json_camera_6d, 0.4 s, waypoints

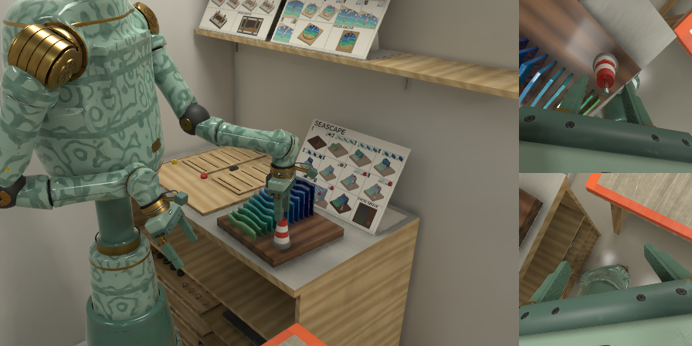R -186 192 1198, 48 83 29, -16 40 -90, 110. L 66 114 1395, 1 91 41, -38 38 -84, 52. Base. Camera 1707, 1 -91 -41
{"right": {"position": [-0.186, 0.192, 1.198], "rotation": [0.863, -0.389, -0.323, -0.155, 0.405, -0.901], "gripper": 0.110}, "left": {"position": [0.066, 0.114, 1.395], "rotation": [0.925, 0.148, -0.349, -0.379, 0.381, -0.843], "gripper": 0.052}, "base": [0.000, 0.000, 0.000]}

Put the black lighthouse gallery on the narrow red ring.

{"right": {"position": [-0.186, 0.192, 1.198], "rotation": [0.863, -0.389, -0.323, -0.155, 0.404, -0.902], "gripper": 0.110}, "left": {"position": [0.015, 0.072, 1.410], "rotation": [0.922, 0.159, -0.353, -0.387, 0.376, -0.842], "gripper": 0.052}, "base": [0.000, 0.000, 0.000]}
